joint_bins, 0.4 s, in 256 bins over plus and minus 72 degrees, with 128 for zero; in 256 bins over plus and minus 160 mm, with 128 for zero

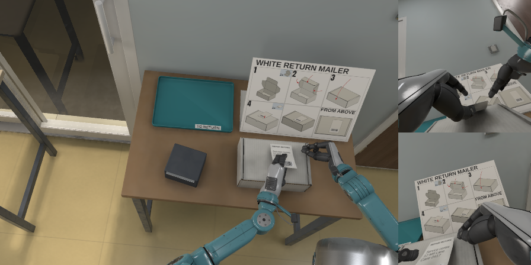R joints 31 30 -43 95 17 -35 91, 575 -89 925, 30 76 -58, 93 -37 -1, 0, tips 14 42 124, 17 51 126, 6 43 70. L joints 15 11 -52 95 105 41 -68, 510 -13 936, 75 -41 -52, -63 -21 -75, 17, tips 15 -24 124, 16 -69 126, 6 -44 74. Torso joints 358. Base. Camera 45 277 1997, 45 0 -89, 12 -99 6

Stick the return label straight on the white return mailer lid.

130 126 127 124 128 129 127 0 127 122 129 128 135 130 128 128 128 127 128 127 122 120 128 138 44 128 128 128 128 128 128 128 128 128 128 128 128 128
